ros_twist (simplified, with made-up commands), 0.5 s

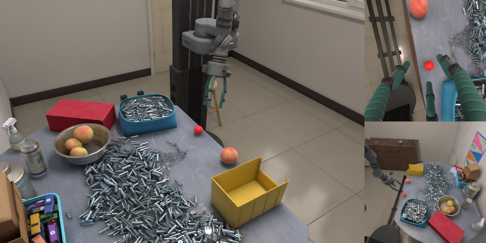R 450 -227 166, 24 -32 -92, 51 -76 40, 75. Base. Camera 1375 -950 866, -70 43 -57, 51 86 1

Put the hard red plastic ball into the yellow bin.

twist: {linear: {x: -0.048, y: -0.027, z: -0.124}, angular: {x: -0.38, y: -0.16, z: -0.41}}
gripper: {position: 0.066}
cmd_vel: {linear: {x: 0.000, y: 0.000}, angular: {z: 0.000}}
